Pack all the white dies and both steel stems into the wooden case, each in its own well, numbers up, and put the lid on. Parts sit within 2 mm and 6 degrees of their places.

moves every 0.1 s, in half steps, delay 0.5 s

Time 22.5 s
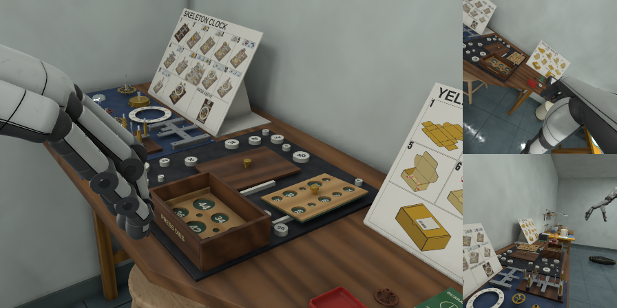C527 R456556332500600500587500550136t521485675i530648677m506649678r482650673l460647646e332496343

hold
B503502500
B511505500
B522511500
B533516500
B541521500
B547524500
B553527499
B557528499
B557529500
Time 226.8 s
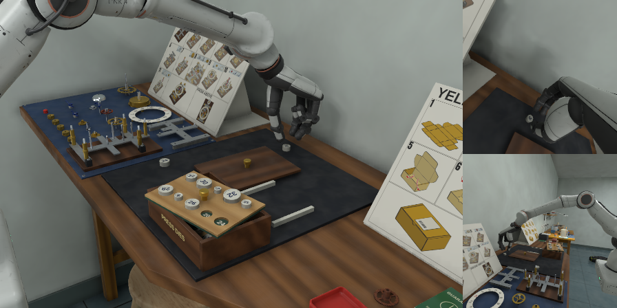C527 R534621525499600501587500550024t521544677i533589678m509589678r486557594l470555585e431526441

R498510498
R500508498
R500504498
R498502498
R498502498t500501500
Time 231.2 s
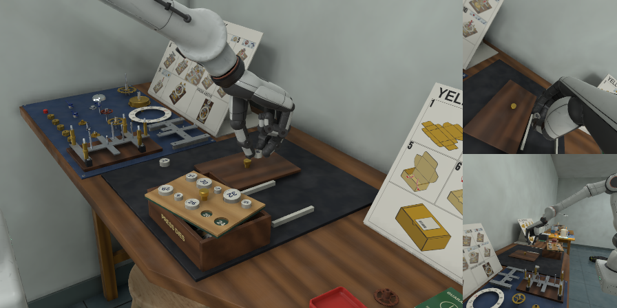C527 R510610478501600502587498550012t521550676i534583678m509583678r486559584l470558576e403500412

R456486402
R458496405
R464510420
R474524441
R487528468
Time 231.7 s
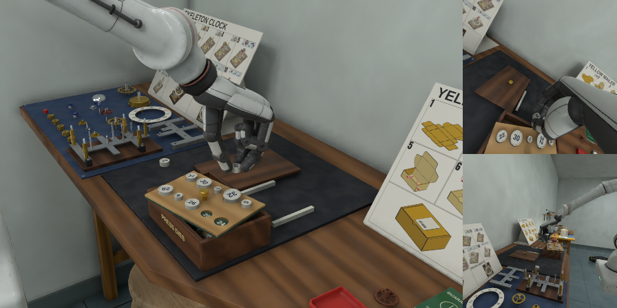C527 R499604452501600502587498550012t521550676i534583678m509583678r486559584l470558576e384496401

R495524487
R501512496
R500504498
hold
hold
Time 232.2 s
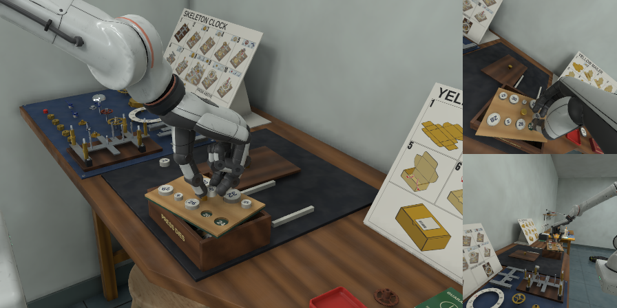C527 R489605430501600502587498550011t521550676i534583678m509583678r486559584l470558576e370497398

hold
hold
hold
R500500502
hold
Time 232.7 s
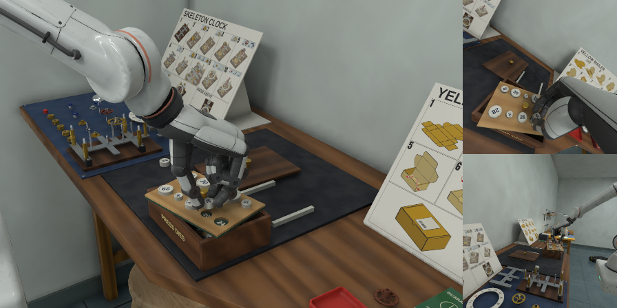C527 R488608429500600501587500550011t521550676i534583678m509583678r486559584l470558576e371496399

R500500500
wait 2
R497506495
R493514492
R493514494
R497510497
hold
R500502500
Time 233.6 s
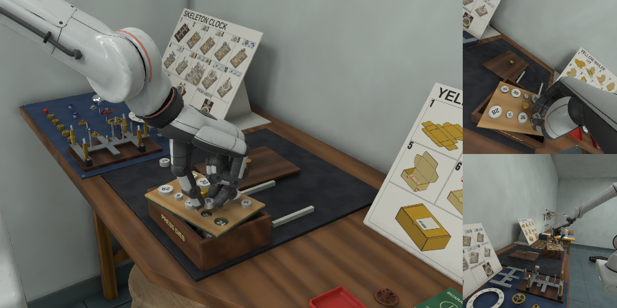C527 R488608429500600501587500550011t521550676i534583678m509583678r486559584l470558576e371496399

hold
hold
hold
Rt500502500i500499500m500499500
R500500498t500501500i500499500m500499500
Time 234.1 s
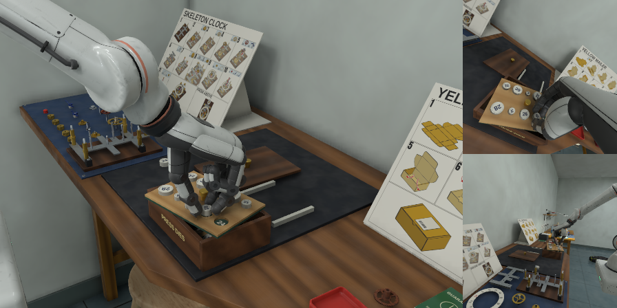C527 R487611428500600501587500550011t521550676i534583678m509583678r486559584l470558576e372496399

Rt500499500i500501500m500501500
Rt500498500i500502500m500502500
Rt500497500i500503500m500503500
hold
Ri500502500
Rt500498500
hold
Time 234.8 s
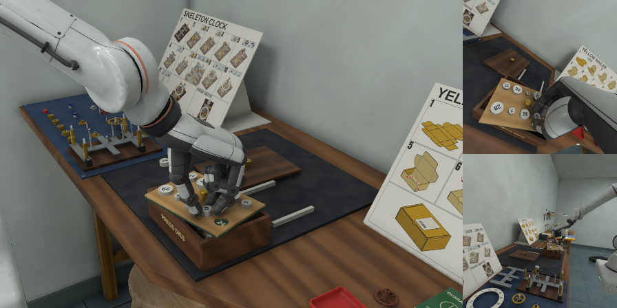C527 R487611428500600501587500550013t521550677i534584678m509584678r486559584l470558576e372496399

hold
R498488502t500495500i500504500m500504500r500499502l500499502
R497472503t500493500m500505500r500498504l500500504
R491460521500502500500t500496500r500497505l500500504
R481460549500506500500r500498504l500500504
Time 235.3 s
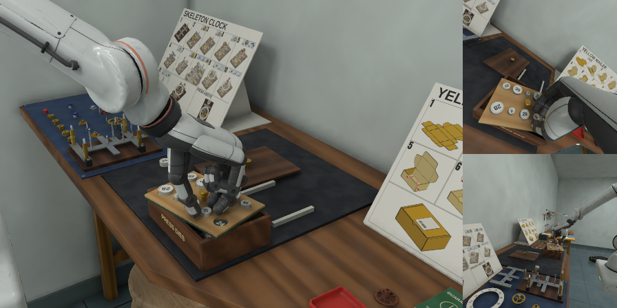C527 R487611428500600501587500550018t521547676i534587678m509586678r486559584l470558576e372496399

R475470568500510500500r500500503
R471490576500512500500r500500503l500500502
R471504574502512500500l501499502
R472510570502512500500r500501502
R475512566502512500500r500501502
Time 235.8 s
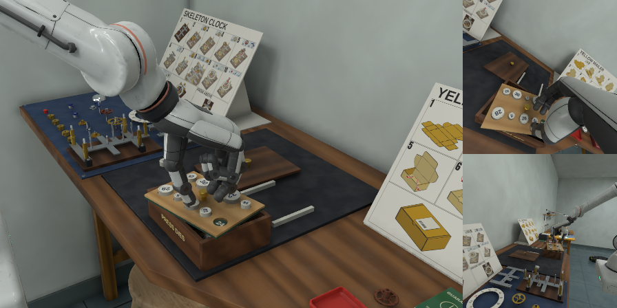C527 R486605431500600501587500549029t521541676i534591678m509591678r486556588l469557580e368497398

R475516568502512500500l500499501
R473516568502512500500
R472516572502512500500
R471518577502514500500
R469520583502516500500
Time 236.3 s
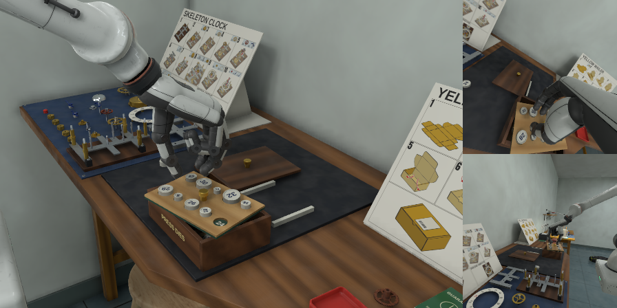C527 R478604451500600500592500539029t521541676i534591678m509591678r486556592l470556583e365497393

R466522591502516500500
R466522591502516500500
R463524592502516502500
R464526590502514502500
R470526579502512500500
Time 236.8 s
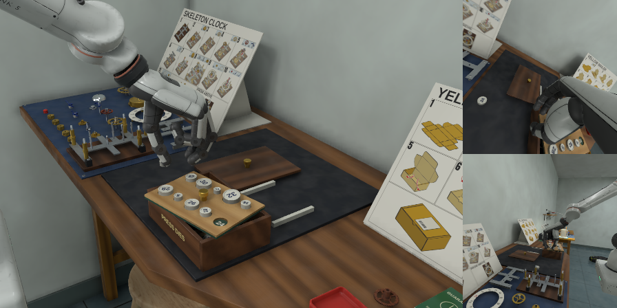C527 R471609471500600500596500527029t521541676i534591678m509591678r486557594l469555584e373496394

R476526560502510500500
R485524540
R494520517502502500500
R497514503
hold
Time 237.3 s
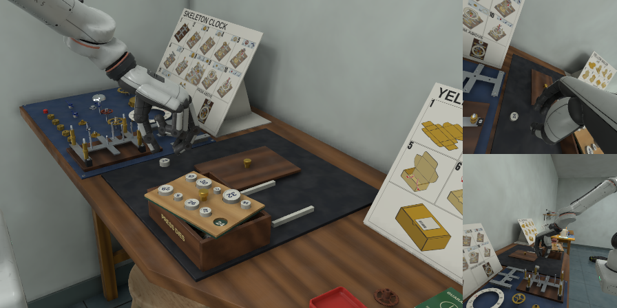C527 R461616496500600500599500512029t521541676i534591678m509591678r486557594l469555584e385497409

hold
hold
hold
hold
hold
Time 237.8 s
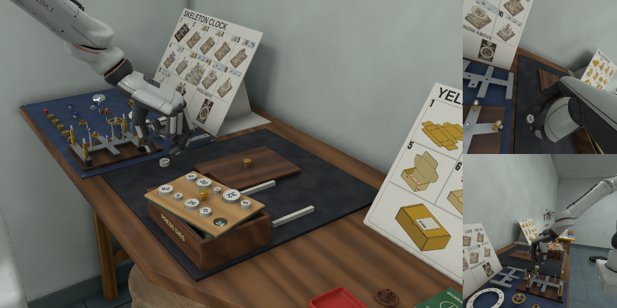C527 R459622504500600500600500508029t521541676i534591678m509591678r486557594l469555584e389499419

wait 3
R499514504
R498532510
R498534508
R500522502t500502500i499497500m500497500
R500512498i499498500m500499500l501500500
R500506498t501505499i499497499m500498499r500501497l501500498
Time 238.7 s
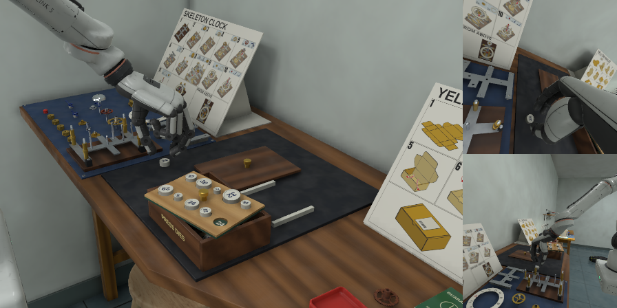C527 R459622504500600501600500508029t521541676i534591678m509591678r486557594l469555584e389499419

Rt500503500i500498500m500498500r500501500l501500500
Rt500502500i500498500m500498500r499500500
Rt500499501r500500502
Rt500503500i500495500m500495500r500500501l500500501
Rt500504500
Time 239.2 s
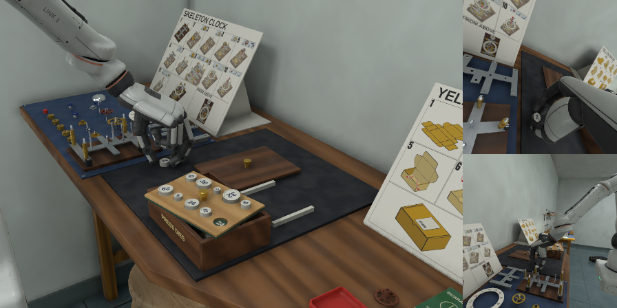C527 R458629505500600500600500508025t521543676i533589678m509590678r486557594l470555584e391500424

Rt500505500i500495500m500495500
Rt500502499i500499499m500499499
Rt500505499i500498499m500498499r500500497l500500497
Rt500505498r500500496l501500496
Rt500506498i500497499r500500496
Rm500497499r500500496l501501496
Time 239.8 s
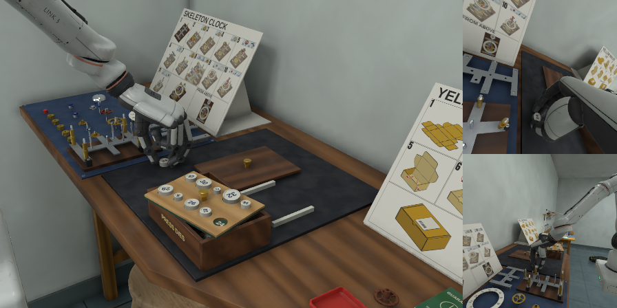C527 R458629505500600501600500508017t521546677i533584678m509585678r486557594l470555585e391500424

Rr500500496
hold
R501496496t501505499r499501497l500501498
R501480496
R502460492
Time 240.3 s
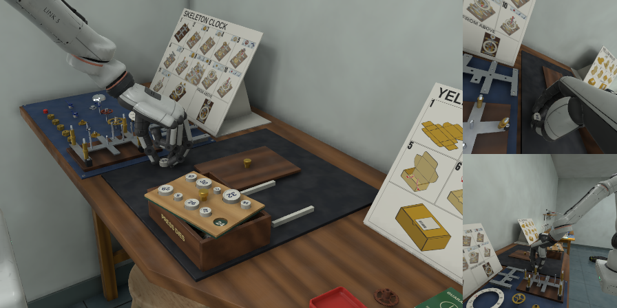C527 R458629505500600500600500508016t521547676i534583678m509585678r486557590l470556581e391500424

R510438475i499498500r500502498l500500499
R518428455
R527434432500502502500
R533452415
R539466408500504500500
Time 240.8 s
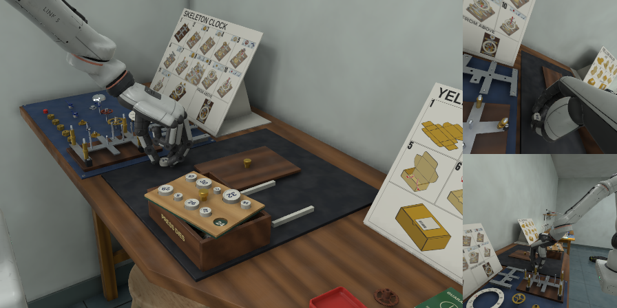C527 R459628505500600500600500508016t521546676i534583678m509585678r486558585l470557577e391500423

R539476406
R540482402498504500500
R540484402498504500500
R540484402498504500500
R539484406498504498500
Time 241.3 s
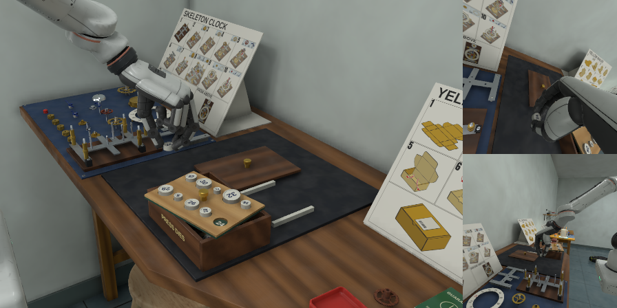C527 R463613494499600501600501507016t522546676i534583678m509584678r486559584l469557576e384496407

R540484404498504498500
R540484402
R540486402498504500500
R542486403
R542490405496504499500
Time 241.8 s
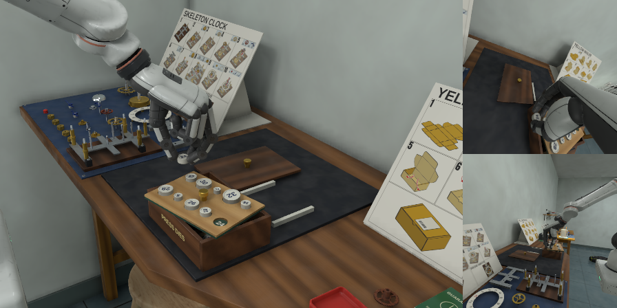C527 R475607465499600502600501504016t522547676i534583678m509584678r486559584l469557576e375496395

R538500410
R531514425498504498500
R522526446
R510528472
R505524489
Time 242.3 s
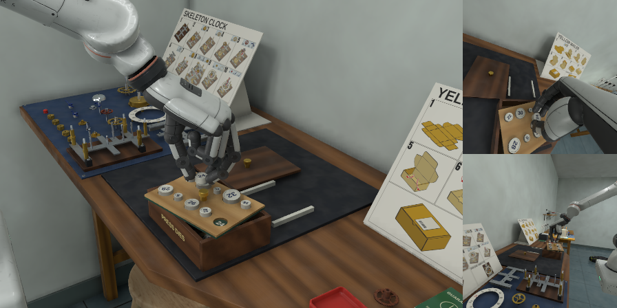C527 R485603442499600502600501502016t522546676i534583678m509584678r486559584l469557576e367497394

hold
R500502500498500500500
hold
hold
R498500500
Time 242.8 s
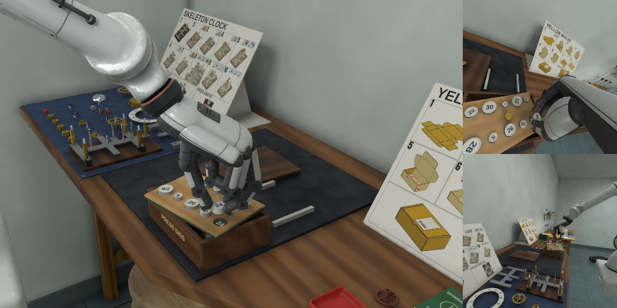C527 R493607422499600502600501500016t522547676i534583678m509584678r486559584l469557576e370497397

hold
hold
hold
hold
R500500500
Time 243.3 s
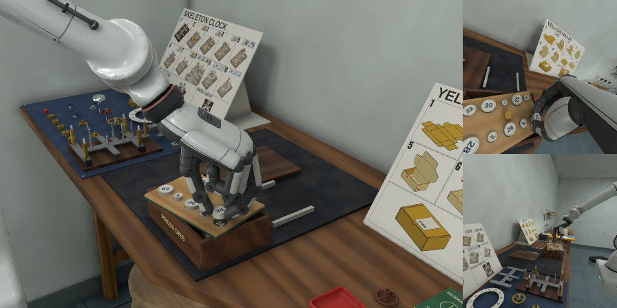C527 R493608422500600501600500500016t522547676i534583678m509584678r486559584l469557576e371496398

R500500502
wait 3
R502506500
R504514501
R502514500
R500508500
R500504500
hold
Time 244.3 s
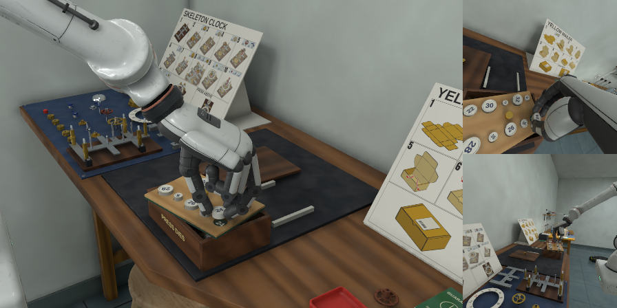C527 R493608422500600501600500500016t522547676i534583678m509584678r486559584l469557576e371496398

hold
R498500498
hold
hold
hold
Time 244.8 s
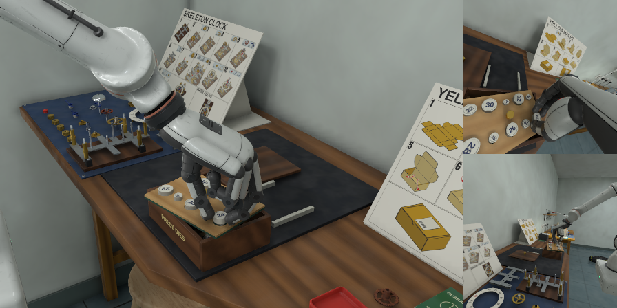C527 R494611423500600501600500500016t522547676i534583678m509584678r486559584l469557576e373496398

Rt500503499m500498499
Rt500501500i500499500m500499500
Rt500499500i500501500m500501500
Rt500499500i500502500m500502500
Rt500498500i500503500m500503500
Rt500497500i500503500m500503500
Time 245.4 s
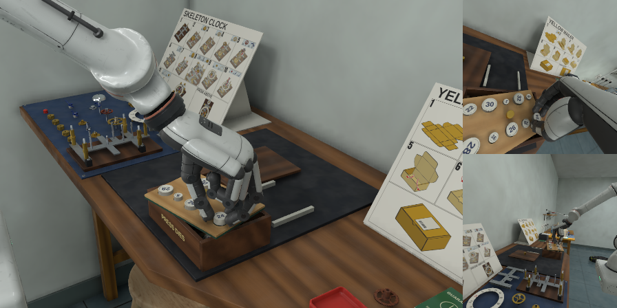C527 R494612422500600501600500500016t522547676i534583678m509584678r486559584l469557576e373496398

Rt500498500i500503500
Rt501500500
Rt500501500i500503500m500501500r500499502l500499502
R500498500m500501500r500499503l501498504
R500496500500498500500l501499505
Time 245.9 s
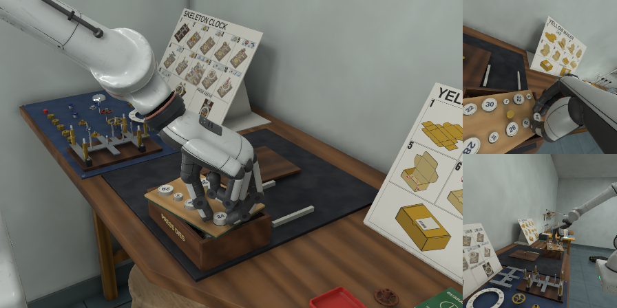C527 R494612422500600501600500500020t521545677i534585678m509587678r486559584l469557576e373496398

R500490500500494500500r500500503l501500505
R500484502500486502500r500500503l500500503
R502480511500476502500r500500503l500500503
R504480517502470502500r500500503
R506484520501468504500r500500503
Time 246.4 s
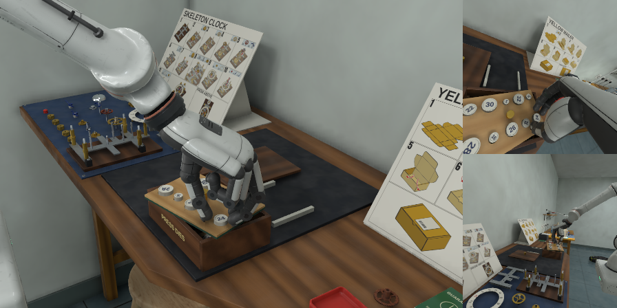C527 R494611423500600501600500500025t521543677i534589678m509589678r486558586l469556579e373496398

R507488522499464504500
R507492524500464502500r500499502
R507494524502464502500
R507496524501464504500
R507496524502466502500r500500501
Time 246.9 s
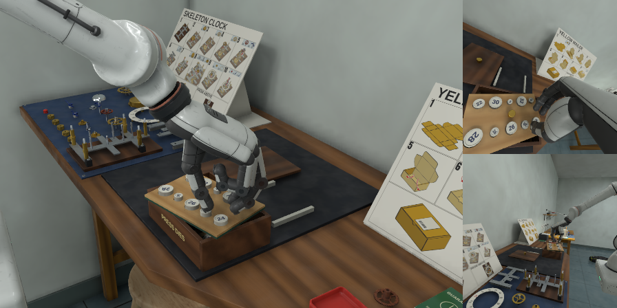C527 R494608425498600500599502516025t521543677i534590678m509589678r486558590l469556584e373496398

R505496524500466502500
R505496524499466504500
R507500526499464504500
R507500526500466502500
R505500524500472502500
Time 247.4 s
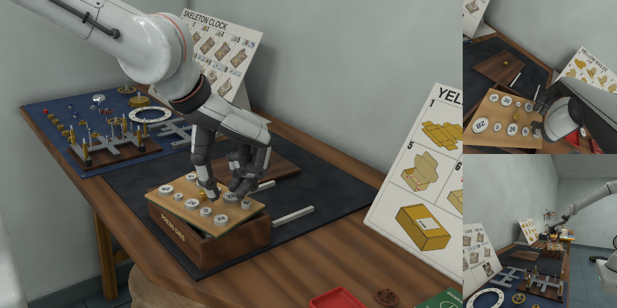C527 R496605432496600497586505552025t521543677i534590678m509589678r486557593l469556584e380496399

R502500517500480502500
R502502511502488502500
R501502504502494500500
R500500500500496500500
hold
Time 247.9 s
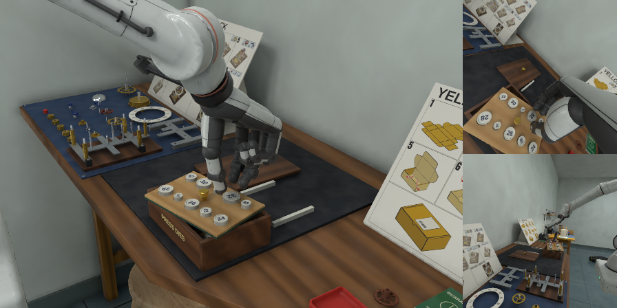C527 R498605439495600494565508576025t521543677i534590678m509589678r486557594l469556584e390497401

hold
R498500500
hold
hold
hold
